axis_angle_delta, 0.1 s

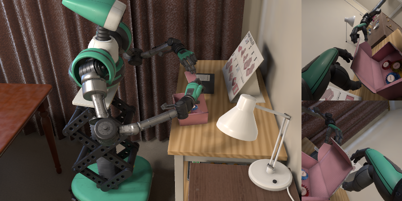R 517 -105 986, 41 70 -58, 2 64 77, 68, tips 15 5 124, 23 88 125, 6 88 125, -10 40 66, -22 39 59. L 478 110 991, 48 -40 -78, -21 81 -54, 68, tips 15 -6 125, 23 -89 125, 7 -88 125, -10 -40 66, -21 -39 60. Base. Camera 517 -1490 1798, -14 84 -52, 99 13 -5

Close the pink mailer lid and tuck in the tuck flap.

right position: -1.4 -0.3 -0.7; rotation: 0.25 -0.42 0.87 4.3; gripper: 6.9; thumb: 0.1 0.0 0.0; index: 0.1 0.0 0.0; middle: 0.0 0.0 0.0; ring: 0.0 0.0 0.0; little: 0.1 0.0 -0.1
left position: -1.4 -0.5 -0.8; rotation: 0.20 -0.20 -0.96 1.9; gripper: 6.8; thumb: 0.0 0.0 0.0; index: 0.0 0.1 0.0; middle: 0.0 0.0 0.0; ring: 0.0 0.0 0.0; little: 0.0 0.0 0.0
